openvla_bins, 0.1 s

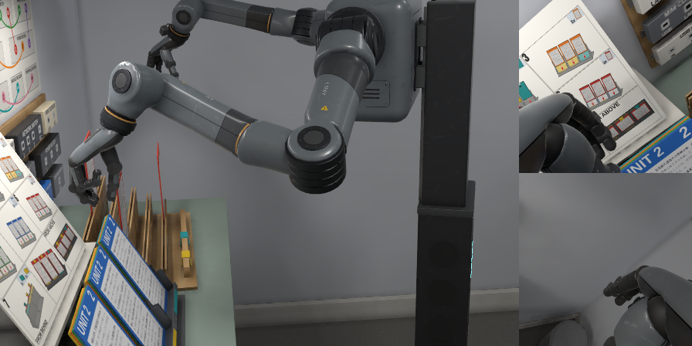R -283 -275 2151, 4 96 28, -75 -16 64, 96, tips 17 -13 122, 29 106 123, 6 107 125, -18 107 121. L -291 41 1349, 15 94 30, 99 -17 2, 14, tips 17 -31 123, 25 -62 125, 6 -62 124, -13 -40 67. Base. Camera 689, -4 -96 -28

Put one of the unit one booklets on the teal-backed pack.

128 128 128 128 128 128 255 128 128 128 128 128 128 128 128 128 128 128 128 127 119 145 127 126 131 38 128 128 128 128 128 128 128 128 128 128 128 128 128 128 128
